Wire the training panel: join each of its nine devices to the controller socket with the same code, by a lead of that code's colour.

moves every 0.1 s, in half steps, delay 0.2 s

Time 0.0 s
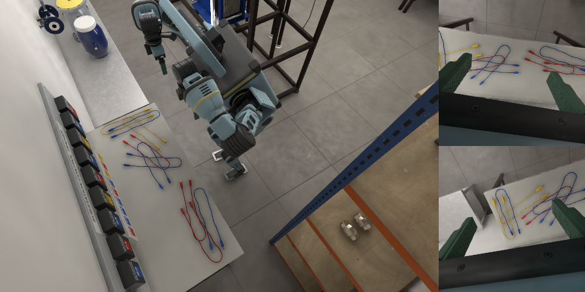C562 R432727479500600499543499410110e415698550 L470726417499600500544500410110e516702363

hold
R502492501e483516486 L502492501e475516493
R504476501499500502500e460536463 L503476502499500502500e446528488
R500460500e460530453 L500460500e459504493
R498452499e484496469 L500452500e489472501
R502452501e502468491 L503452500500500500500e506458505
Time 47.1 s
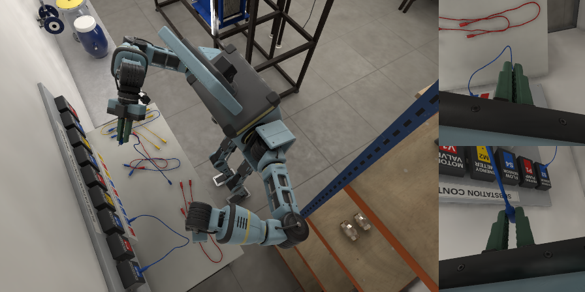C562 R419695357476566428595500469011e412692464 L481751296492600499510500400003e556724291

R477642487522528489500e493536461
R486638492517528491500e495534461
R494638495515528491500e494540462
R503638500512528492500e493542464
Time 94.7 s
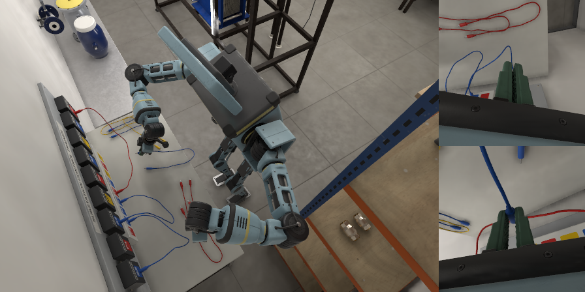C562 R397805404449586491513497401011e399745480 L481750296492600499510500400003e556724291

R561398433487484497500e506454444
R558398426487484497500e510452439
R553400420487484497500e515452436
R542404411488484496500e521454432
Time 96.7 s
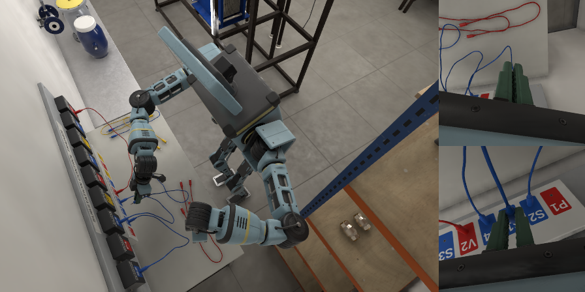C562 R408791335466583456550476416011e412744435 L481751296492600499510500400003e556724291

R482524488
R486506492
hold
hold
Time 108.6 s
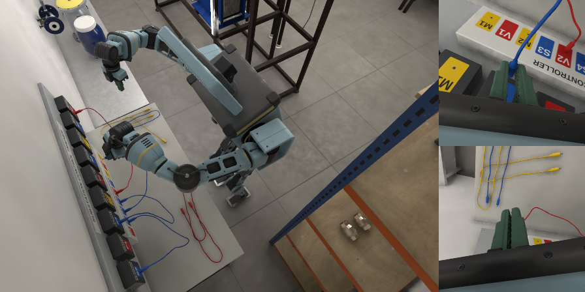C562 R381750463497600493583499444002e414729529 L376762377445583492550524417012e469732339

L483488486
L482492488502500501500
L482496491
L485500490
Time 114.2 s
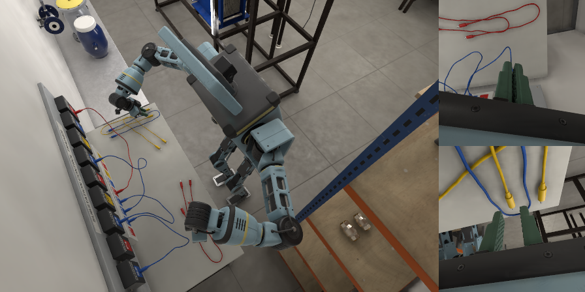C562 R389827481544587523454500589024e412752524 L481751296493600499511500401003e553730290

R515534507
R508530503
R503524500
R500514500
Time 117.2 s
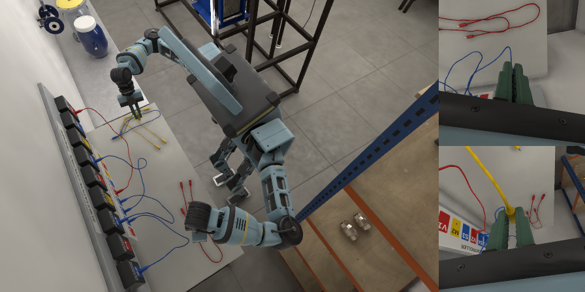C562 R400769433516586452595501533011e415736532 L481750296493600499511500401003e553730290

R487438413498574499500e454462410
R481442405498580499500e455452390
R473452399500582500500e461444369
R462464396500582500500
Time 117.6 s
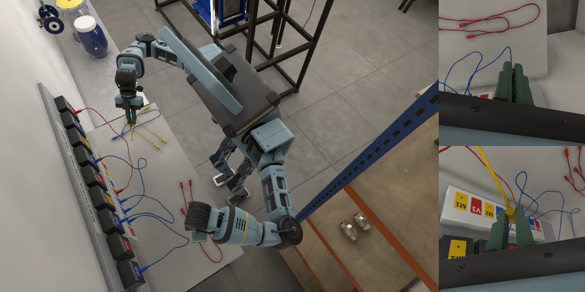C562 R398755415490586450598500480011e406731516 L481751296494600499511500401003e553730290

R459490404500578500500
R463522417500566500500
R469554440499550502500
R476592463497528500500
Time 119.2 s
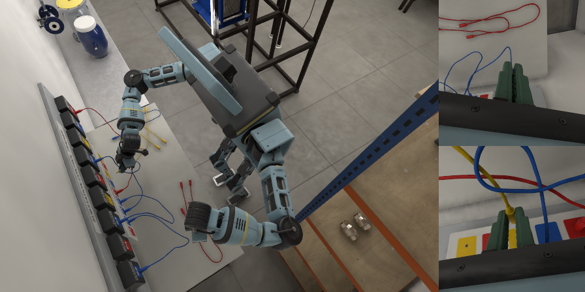C562 R377803378456586474552500414011e400746469 L481751296493600499511500401003e553730290

hold
hold
hold
hold
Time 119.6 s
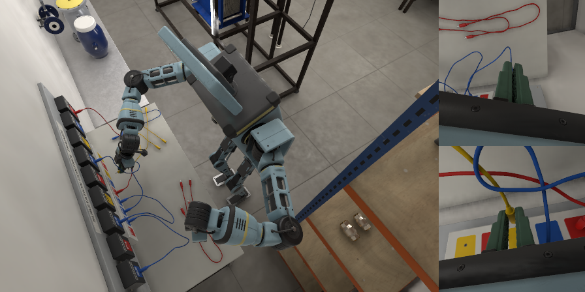C562 R376804378456586474551500414011e400746469 L481751296493600499511500401003e553730290

hold
hold
hold
hold
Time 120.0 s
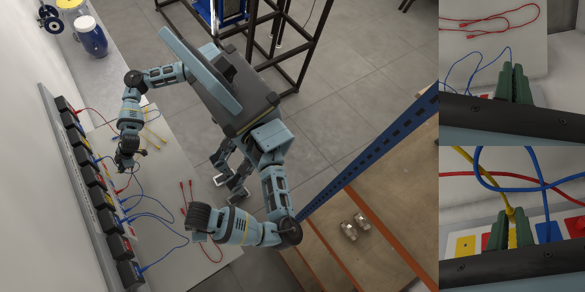C562 R376804378456586474551500414011e400746469 L481751296493600499511500401003e553730290

hold
hold
hold
hold
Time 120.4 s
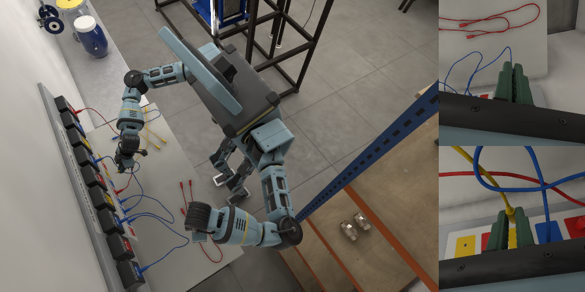C562 R376804378456586474551500414011e400746469 L481751296493600499511500401003e553730290

hold
R495492496499500502500
R489486491498502503500
R483484489
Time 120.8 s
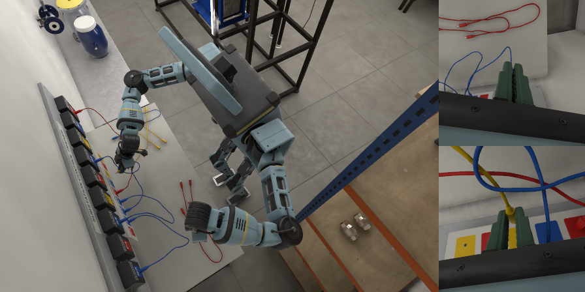C562 R376804378456586474551500414011e400746469 L481751296493600499511500401003e553730290

R482486488500502503500
R482492488
R483498489499500502500
R483500492
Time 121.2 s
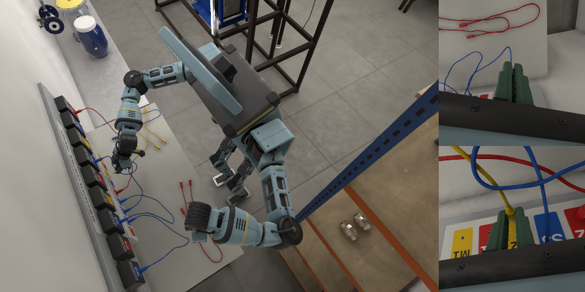C562 R373801376454585474550500414011e400745467 L481751296493600499511500401003e553730290

R486500492
R489500491
R485498490
R485498490 L500500500
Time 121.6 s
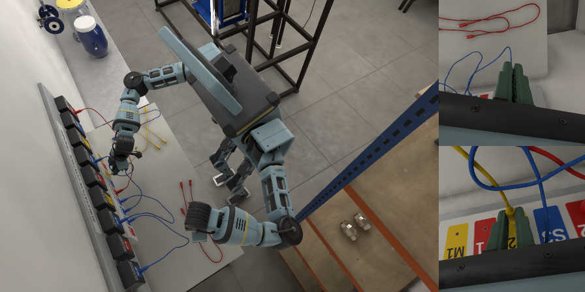C562 R370801374454585473551500414011e400745466 L481751296493600499511500401003e553730290

R483498489
R479498488
R477498487
hold
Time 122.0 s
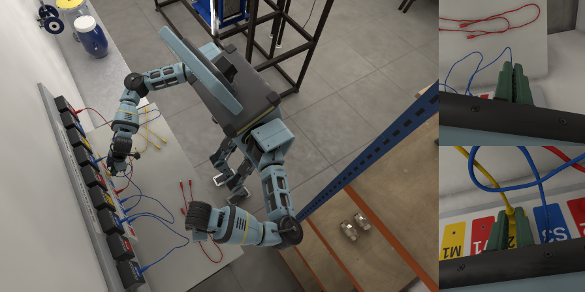C562 R369800373455585474550500414011e401745464 L481750296493600499511500401003e553730290

R482498491
hold
hold
R489500494
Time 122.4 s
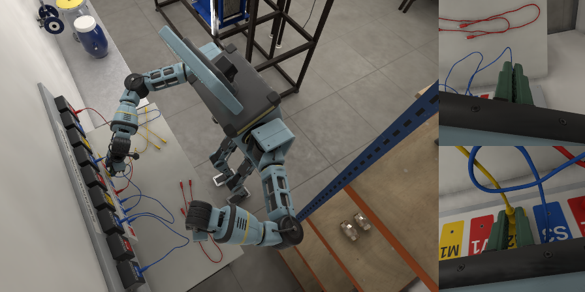C562 R368800372455586474550500414011e401745463 L481750296493600499511500401003e553730290

R496500499496500505512
hold
R501502498e499494502
hold
R502496501
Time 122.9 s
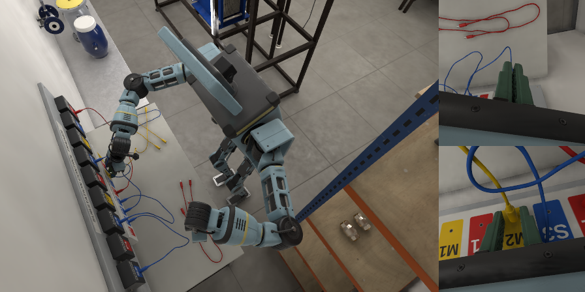C562 R367800372454585473550500414023e400745463 L481751296493600499511500401003e553730290

R505494504
R508484506
R520466511
R529448518
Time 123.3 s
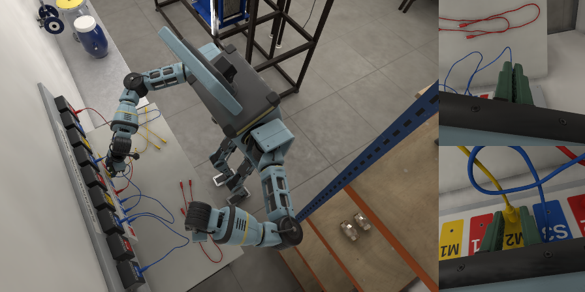C562 R368800372454584473550500414023e400744464 L481751296493600499511500401003e553730290

R546424526
R557406535e494448533
R555388534e496436528
R544376528e499434520
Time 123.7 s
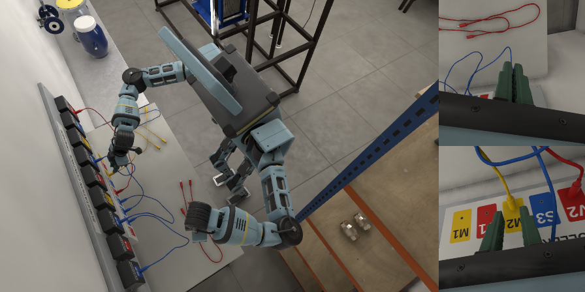C562 R374789376453584473550500414023e399739469 L481751296493600499511500401003e553730290

R531374522e503438512
R519374521e507436511
R519398538501504498500
R521428560501510498483
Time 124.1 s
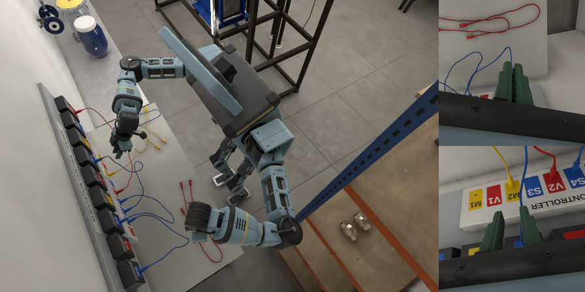C562 R383767382453584473551500414023e399726474 L481751296494600499511500401003e553730290

R523466590501528498500
R527496614500546497500
R525526627500558497500e503500567
R516548631501562498500e508492573
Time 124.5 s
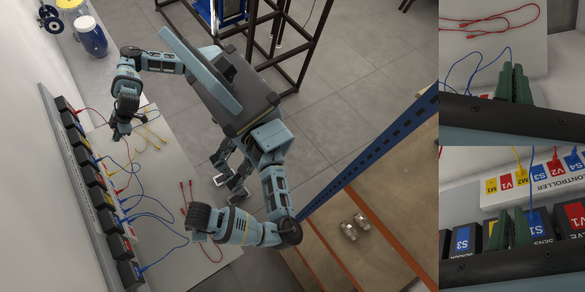C562 R388748395452585478542500409003e400718481 L481751296493600499511500401003e553730290

R508564629501562498500e514486575
R500572625501564498500e513502574
R494582620500564497500e515510565
R489588617500564497500e514524560
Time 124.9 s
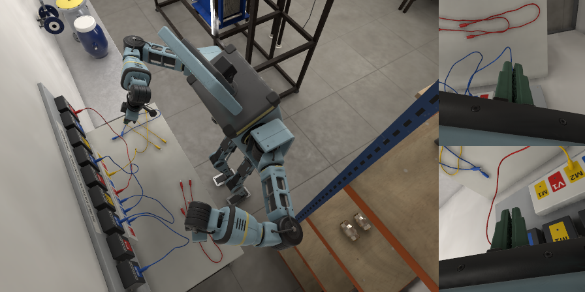C562 R392756422447585500500500400003e402717497 L481751296493600499511500401003e553730290

R486588611501564498500e512536556
R485592606501562498500e513546551
R485594603500562500500e516546551
R483596602500562500500
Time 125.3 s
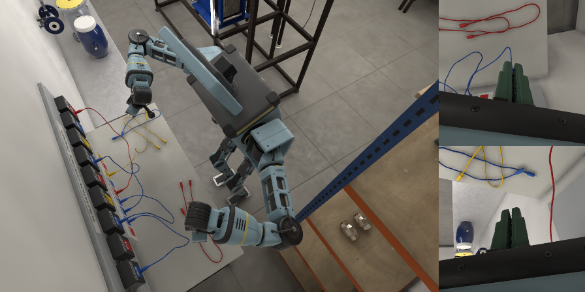C562 R390774447454585523454499411003e405722511 L481751296494600499511500401003e553730290

R483600599501562498500
R482600593500562500500
R486604588500562500500
R487602581500558500521e512532517
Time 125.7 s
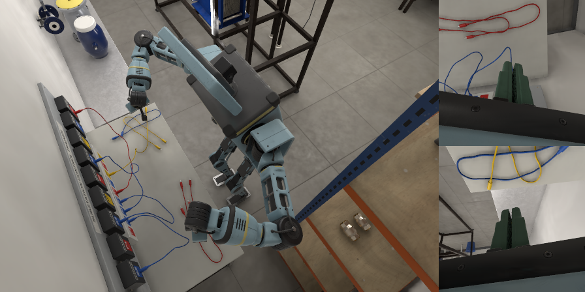C562 R386795469469586542419500441003e408732521 L481751296493600499511500401003e553730290

R489592565500540500500e508522512
R491576549500522500500
R495556532500510500500
R495534516
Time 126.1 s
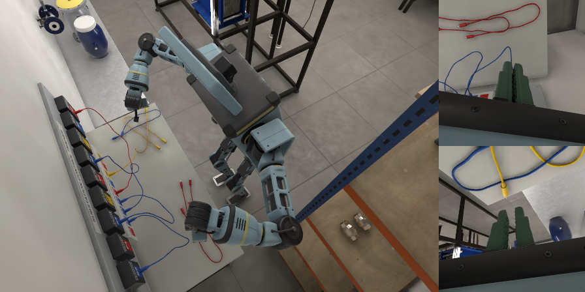C562 R383816486488586550403500478018e411739526 L481750296493600499511500401003e553730290

R498516506
hold
hold
hold
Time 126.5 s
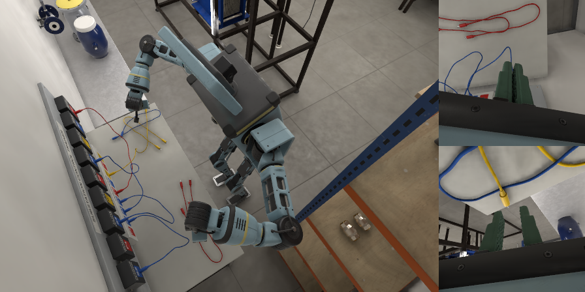C562 R382825490491586551402500482024e412742527 L481751296493600499511500401003e553730290

R502506504
R504516511500502500500
R506526518500504500500
R507532521500504500500
R505536519500504500500
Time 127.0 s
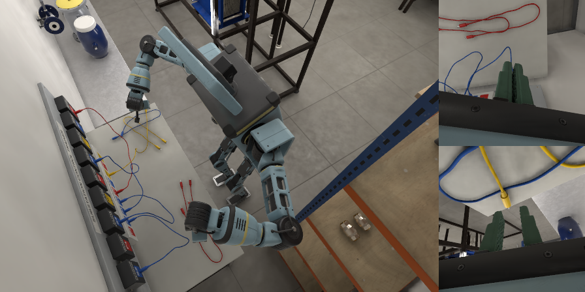C562 R383827491491586551402500482024e412742527 L481751296493600499511500401003e553730290

R504534514
R502528507
R502520501
hold
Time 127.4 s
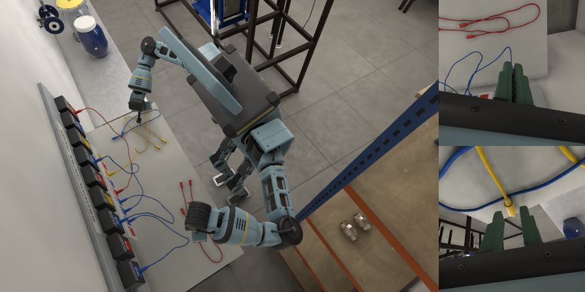C562 R384834495492586551401500485024e413745527 L481751296493600499511500401003e553730290

hold
R500504500500500500500
R500504500500500500476
hold
hold
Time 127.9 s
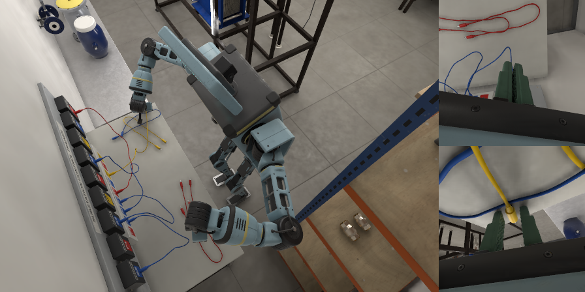C562 R384836496492585551401500485024e412746527 L481751296493600499511500401003e553730290

hold
hold
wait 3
R501490498
R503472492
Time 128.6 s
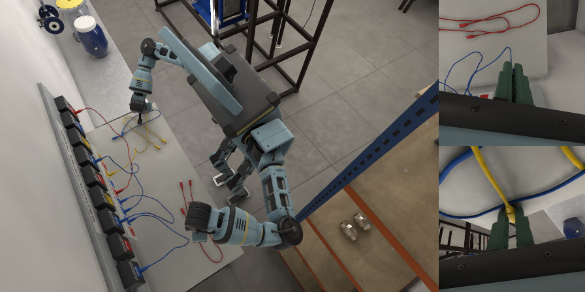C562 R384836495492585551401500485011e412746527 L481751296493600499511500401003e553730290

R504446475499494502500e501476506
R510426455500486503500e494472495
R515416430500472503500
R518416410500460503500
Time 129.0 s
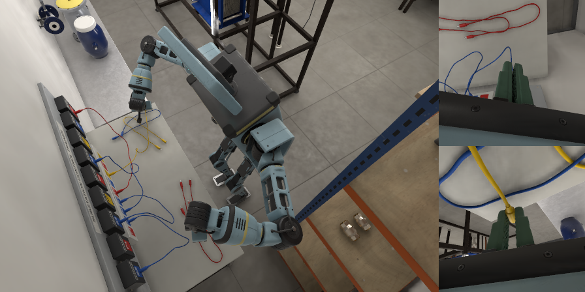C562 R385828492490586550402499482011e413743528 L481751296493600499511500401003e553730290

R522420395499454504500
R524428389498452503500e468476441
R524432386498452503500e466472430
R526436383496454505500e467472423
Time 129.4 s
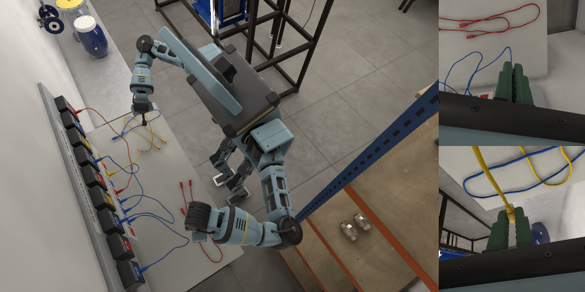C562 R389811472473585545411496454011e409739522 L481751296494600499511500401003e553730290

R528440382496454505500e470472415
R527444379496452505500e474470410
R529444377495452503500e481468411
R530446376496452502500e487470410
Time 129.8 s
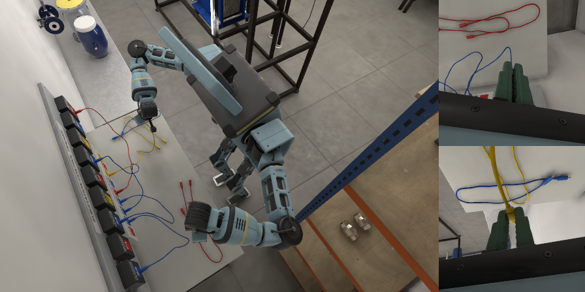C562 R395797447457585530433492426011e402733506 L481751296494600499511500401003e553730290

R529446377496454502500e493470413
R530448376493452502500e499470418
R531450374493452502500e504470421
R532450372493452502500e508470422
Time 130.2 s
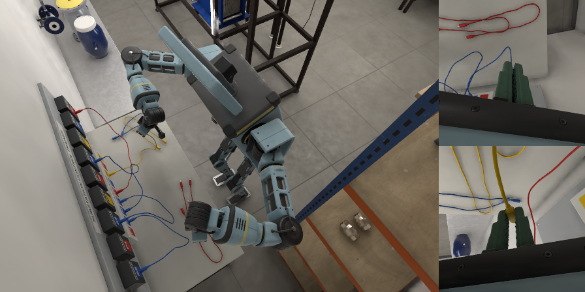C562 R401785420448585511462489408011e399726486 L481751296494600499511500401003e553730290

R534450374493452499500e513476426
R534452374493452499500e515478433
R534450374493452499500e517478437
R538454375493452499500e519482438
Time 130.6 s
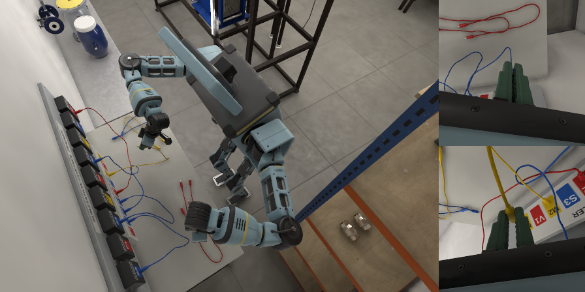C562 R408775393448584488497484401011e400720470 L481751296494600499511500401003e553730290

R541454374493452499500
R540454373493452499500
R527462379493456499500
R511472386494466498500e526502441
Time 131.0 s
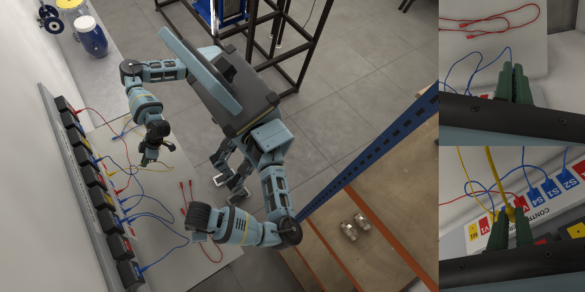C562 R417764366456584467531480407011e405716455 L481751296494600499511500401003e553730290

R482488401496480499500e525510446
R452502419e522516453
R432514438498500499500e515520468
R428516456
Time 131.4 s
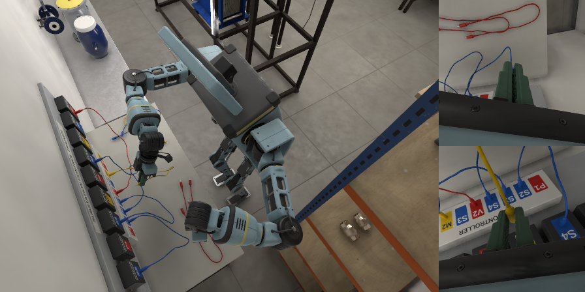C562 R417760343465583456550477417011e410717442 L481750296493600499511500401003e553730290

R443510472
R462506483
R481504492
hold
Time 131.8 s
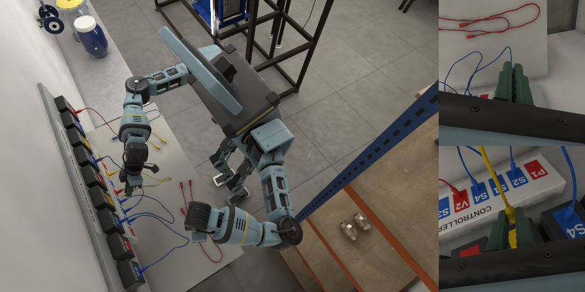C562 R405762334466583456550476417011e413720435 L481751296494600499511500401003e553730290

hold
R499500502
hold
hold
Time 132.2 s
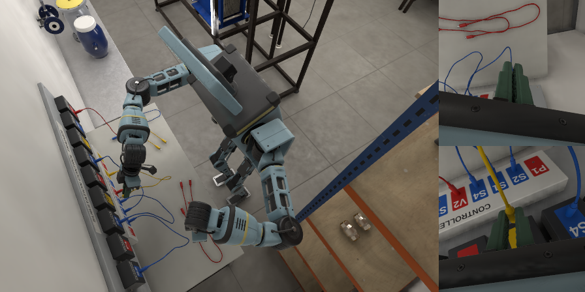C562 R403762333465583456550476417011e413721435 L481751296493600499511500401003e553730290

hold
R491494498
R482486494
R479486491
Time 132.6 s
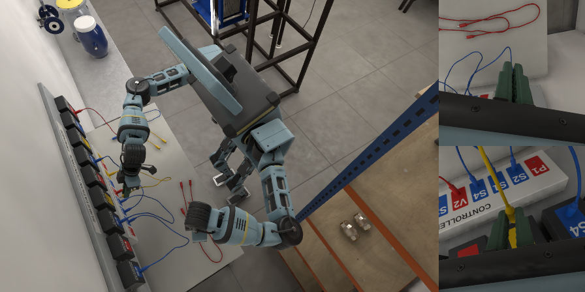C562 R403762333465583456550476417011e413721435 L481751296493600499511500401003e553730290

R477490490
R479494488
R480498489
R485500490
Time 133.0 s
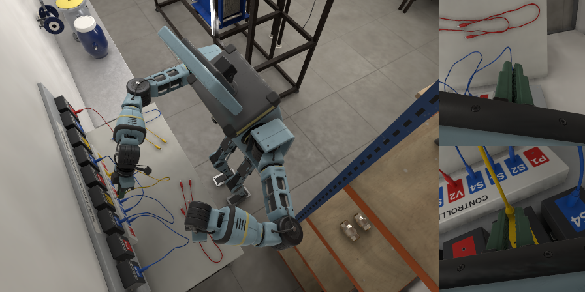C562 R399759332465583456550476416011e415721433 L481751296493600499511500401003e553730290

R486500492499500502500
R486498492
R483500492
R483500492
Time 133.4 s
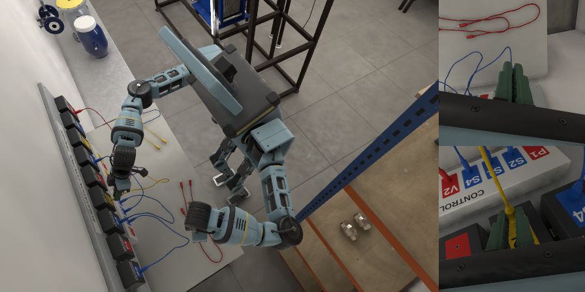C562 R396759329465583456550476417011e416722431 L481751296493600499511500401003e553730290

R482500491
R479500488
R476500489
hold
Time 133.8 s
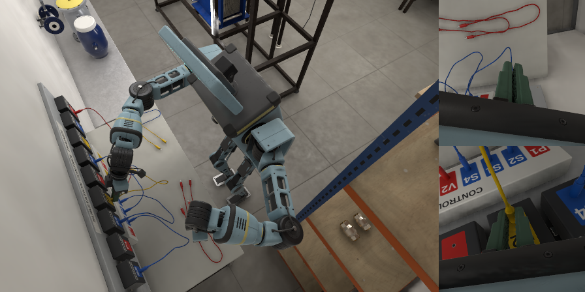C562 R394759328466583456550476417011e417722429 L481750296493600499511500401003e553730290

hold
R482500491
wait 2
R488500496 L493512505
R493500499496500505513 L488522518500502503500
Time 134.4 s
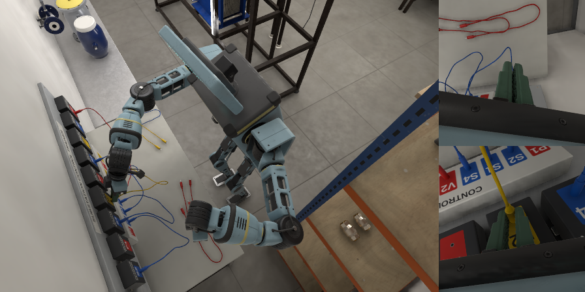C562 R394759328467584457549477416011e418723428 L481750296493600499511500401003e553730290

R496500499 L482540539501514508500
R500500500499500502500 L478554557500528513500
R505494504e498490506 L476568575500542516500
R508484509 L472578587504554518500
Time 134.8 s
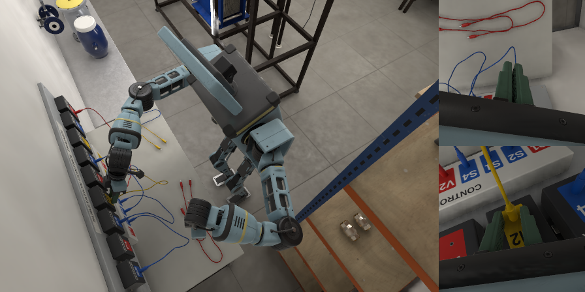C562 R393759328466583456550476416024e417722429 L479754299492600499509500400003e554731289

R516470518 L469584593506560518500
R532462528 L467586596506564518500e491528498
R552464544 L470586596509562517500
R564472561502498497482 L473586596510562516500
